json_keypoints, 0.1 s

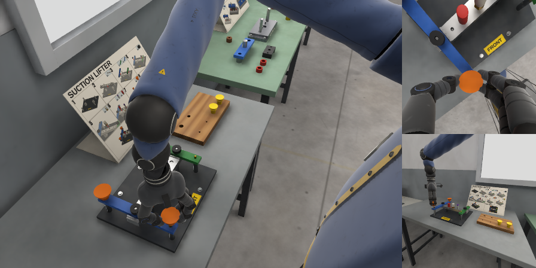R 501 186 135, -4 -5 -100, -49 -87 7, 29, tips 0 -26 175, 15 26 178, -15 25 177. Base. Camera 180 466 856, 43 -56 -71, -79 -61 0
{"arm": {"points": [505.8, 193.0, 254.4, 513.1, 207.7, 133.0, 489.2, 165.2, 136.3], "thumb": [0.0, -25.5, 175.4], "index": [15.2, 26.5, 177.6], "middle": [-15.2, 25.3, 177.3]}, "base": [0.0, 0.0, 0.000]}

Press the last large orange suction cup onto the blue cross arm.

{"arm": {"points": [508.3, 195.6, 245.4, 512.9, 203.8, 124.5, 496.0, 173.8, 126.8], "thumb": [0.0, -2.9, 165.9], "index": [15.2, 6.6, 171.5], "middle": [-15.2, 6.5, 171.4]}}
